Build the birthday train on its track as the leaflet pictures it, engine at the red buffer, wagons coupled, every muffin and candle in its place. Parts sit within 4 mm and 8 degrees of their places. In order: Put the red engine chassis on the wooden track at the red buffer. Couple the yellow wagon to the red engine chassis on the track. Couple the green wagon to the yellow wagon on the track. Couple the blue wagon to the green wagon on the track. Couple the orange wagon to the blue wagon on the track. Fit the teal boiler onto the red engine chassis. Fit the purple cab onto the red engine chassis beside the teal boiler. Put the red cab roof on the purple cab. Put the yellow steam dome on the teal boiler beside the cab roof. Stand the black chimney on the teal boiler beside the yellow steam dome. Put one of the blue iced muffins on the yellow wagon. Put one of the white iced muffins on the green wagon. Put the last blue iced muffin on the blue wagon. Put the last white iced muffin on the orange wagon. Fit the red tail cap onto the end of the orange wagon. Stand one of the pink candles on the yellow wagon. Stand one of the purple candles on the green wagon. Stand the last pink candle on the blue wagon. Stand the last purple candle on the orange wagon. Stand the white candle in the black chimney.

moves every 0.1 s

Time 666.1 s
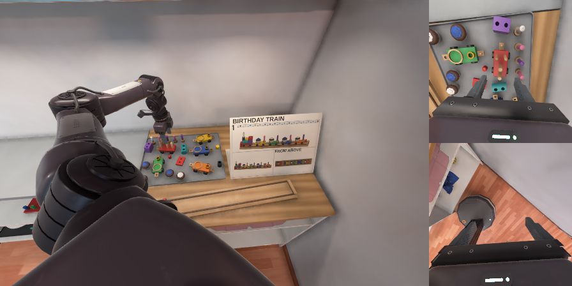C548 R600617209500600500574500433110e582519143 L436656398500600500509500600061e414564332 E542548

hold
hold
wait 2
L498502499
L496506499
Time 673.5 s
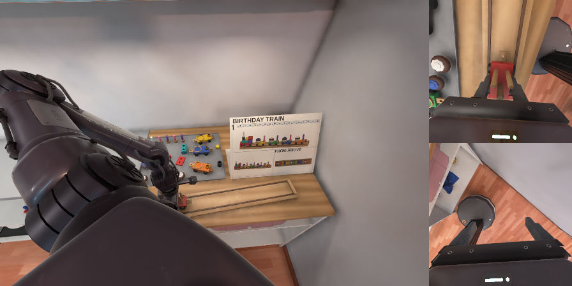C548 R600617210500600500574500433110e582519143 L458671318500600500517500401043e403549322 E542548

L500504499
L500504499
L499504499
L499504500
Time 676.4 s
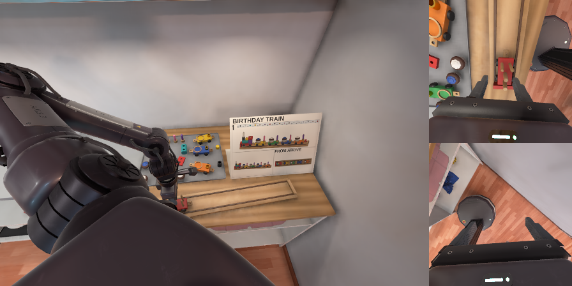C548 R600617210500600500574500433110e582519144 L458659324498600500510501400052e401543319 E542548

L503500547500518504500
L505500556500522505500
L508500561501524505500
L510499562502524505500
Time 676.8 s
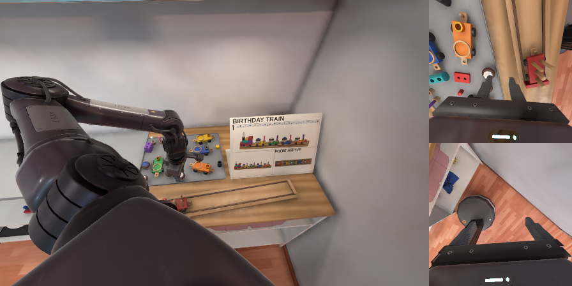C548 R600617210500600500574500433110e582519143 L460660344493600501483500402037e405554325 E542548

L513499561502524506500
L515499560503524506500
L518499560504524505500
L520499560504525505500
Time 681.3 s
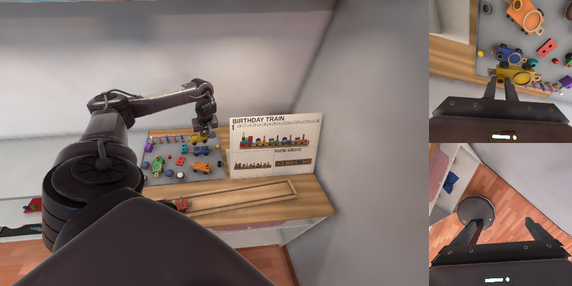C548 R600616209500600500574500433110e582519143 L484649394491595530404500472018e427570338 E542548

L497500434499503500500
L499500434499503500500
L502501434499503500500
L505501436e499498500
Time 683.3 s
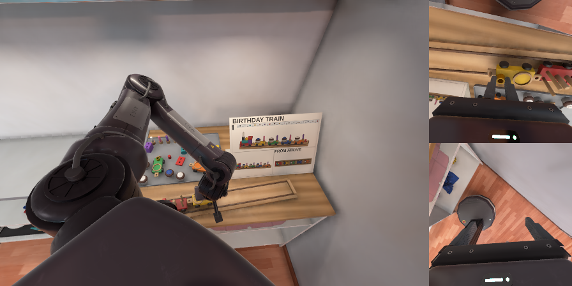C548 R600617210500600500574500433110e582519143 L492665325494595531402500482018e448562346 E542548

hold
hold
hold
L499500500
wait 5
L499500500
L500502500
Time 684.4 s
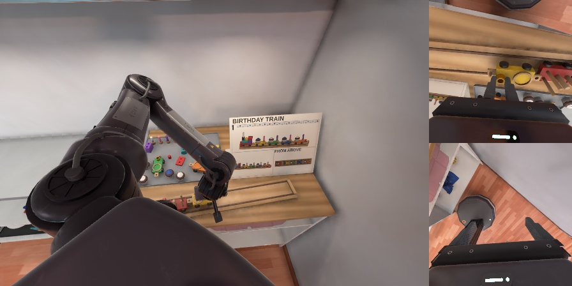C548 R600617210500600500574500433110e582519143 L492665325494595531402500482018e448562346 E542548

L500504500
L500505500
L499504500
L499504499
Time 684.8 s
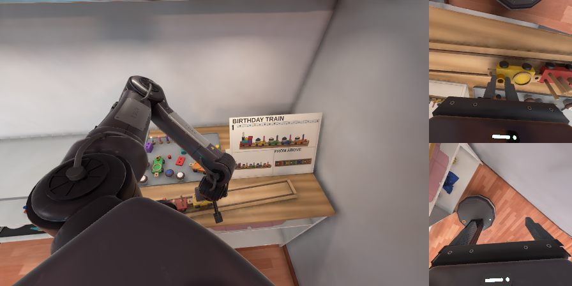C548 R600617209500600500574500433110e582519143 L492668325494595531402500482018e448563346 E542548

L499504499
L499504500
L499504500
L499504499
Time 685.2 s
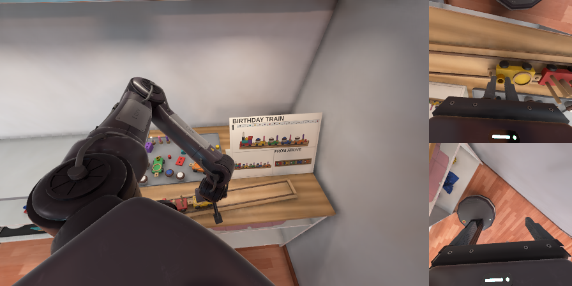C548 R600617209500600500574500433110e582519143 L492670325494595531402500482018e449564346 E542548

L499503499
hold
hold
L499499500500500499513
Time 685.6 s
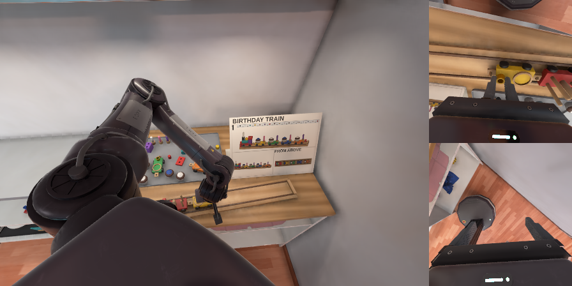C548 R600617210500600500574500433110e582519143 L492670325494595531402500482018e449565346 E542548

hold
hold
hold
hold
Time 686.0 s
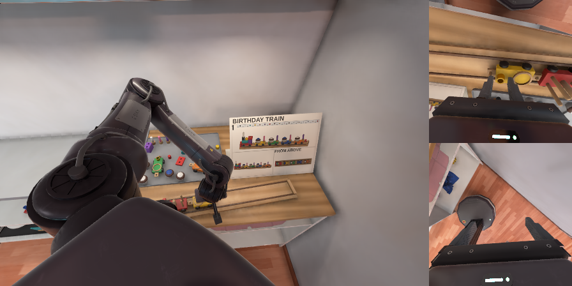C548 R600617210500600500574500433110e582519143 L492670325495595531402500482031e448564346 E542548

hold
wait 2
L500494499
L499488499
L498487500500499500500
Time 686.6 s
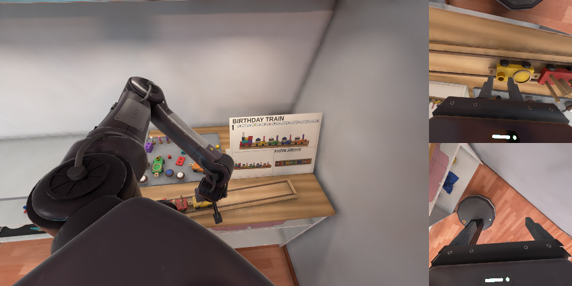C548 R600617209500600500574500433110e582519143 L492668325495595530402500483031e448563346 E542548

L496490502500496500519
L492494505499490500500
L485498508498483500500
L477500513497474499500
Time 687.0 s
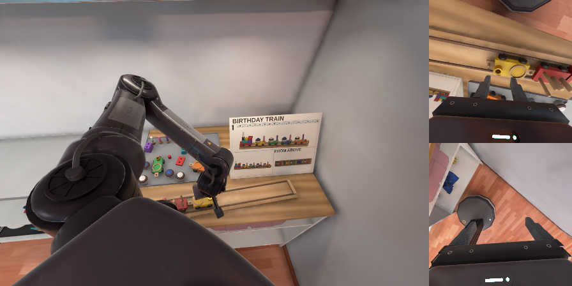C548 R600617210500600500574500433110e582519143 L490665327492595529404500472043e443562346 E542548

L471501516497466498500
L467500518497460498500e466493490
L464500519497457497500e463491486
L466500520497457496500
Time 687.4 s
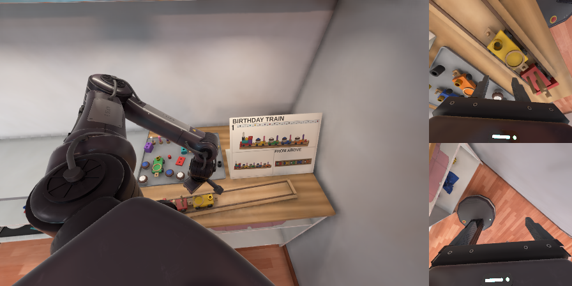C548 R600617209500600500574500433110e582519143 L475665335481597515439500421050e428559340 E542548

L466500520498457496500
L466499520499457496500
L467500520499457496500
L468500520500457496500
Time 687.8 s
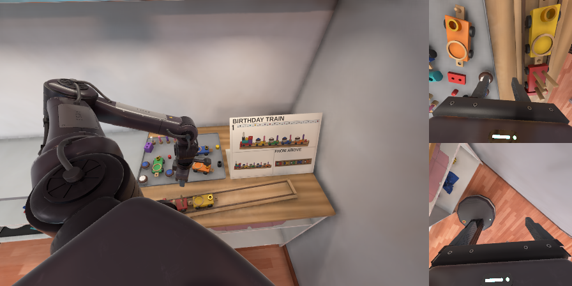C548 R600617210500600500574500433110e582519143 L463665343482598501493500400050e412557331 E542548

L469500521501457496500
L468499521502457496500
L468499522503457496500
L468500522503457497500
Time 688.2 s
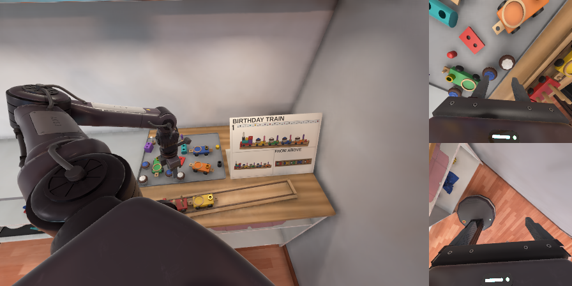C548 R600617210500600500574500433110e582519143 L449665353491599494556500417050e403556322 E542548

L469500522504458497500
Re501500501 L469499522504458498500e488502485
L469499522504459498500
L474501519504464499500
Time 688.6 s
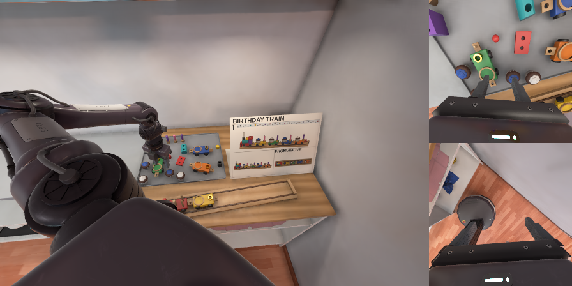C548 R600617210500600500574500433110e582519143 L435665363499600495595500469050e398556316 E542548

L477503514503471500500
L485506510503480500500
L491507506502488500500
L496504502501495500500
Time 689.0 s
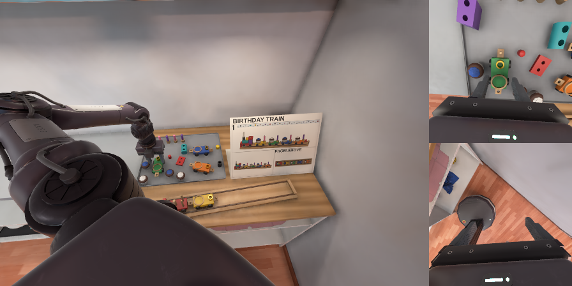C548 R600616210500600500574500433110e582519143 L426668369500600500600500508050e398556316 E542548

L499501500
hold
hold
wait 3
L501498498
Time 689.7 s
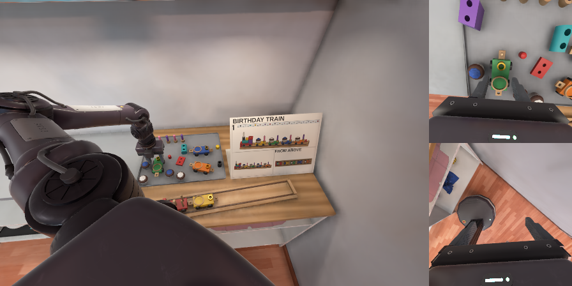C548 R600616210500600500574500433110e582519143 L426669370500600500599500510050e398556316 E542548

hold
hold
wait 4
L499503499
L499508499
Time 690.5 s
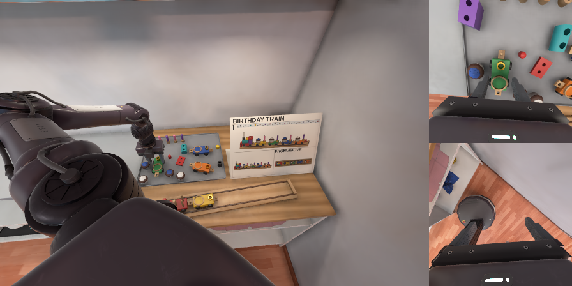C548 R600617210500600500574500433110e582519143 L426669370500600500599500510050e398556316 E542548

L499515498
L499519499
L499516499
L500510499
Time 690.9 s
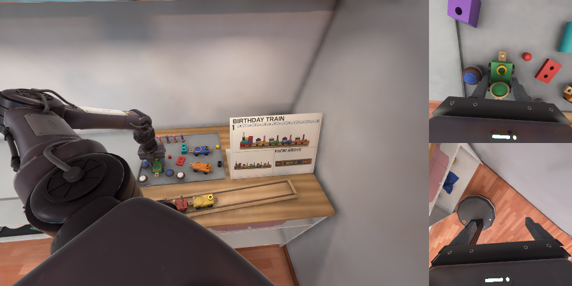C548 R600616210500600500574500433110e582519143 L426676369500600500599500510050e401556320 E542548

L500504499
hold
L500499498
L500499498500499500460
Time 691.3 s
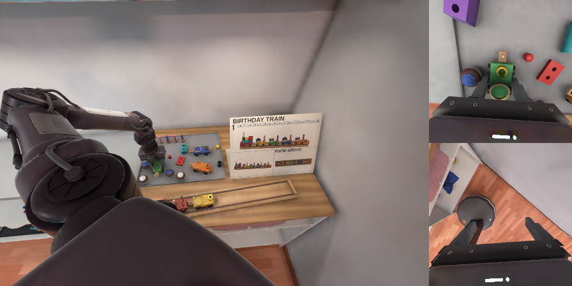C548 R600616210500600500574500433110e582519143 L426678369500600500599500510050e402556321 E542548

L500499499500499500460
L500499499500500500460
hold
L500499499500500500460
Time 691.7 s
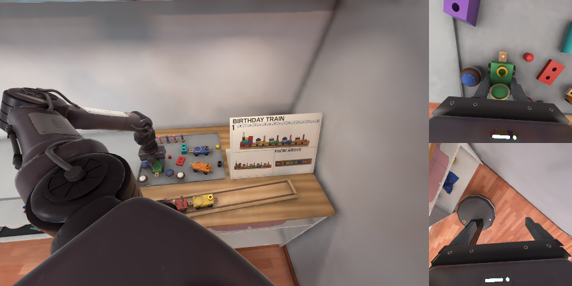C548 R600616210500600500574500433110e582519143 L426678369500600500599500511044e402556321 E542548

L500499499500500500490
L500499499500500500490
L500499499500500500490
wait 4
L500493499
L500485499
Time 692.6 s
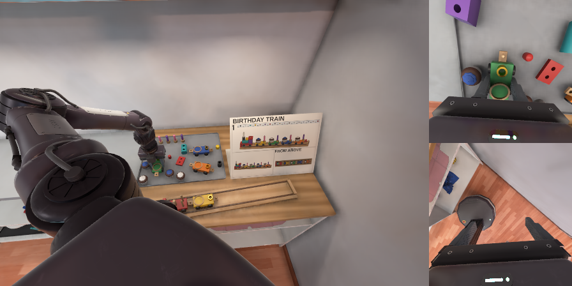C548 R600616210500600500574500433110e582519143 L426676369500600500599500511043e401556320 E542548

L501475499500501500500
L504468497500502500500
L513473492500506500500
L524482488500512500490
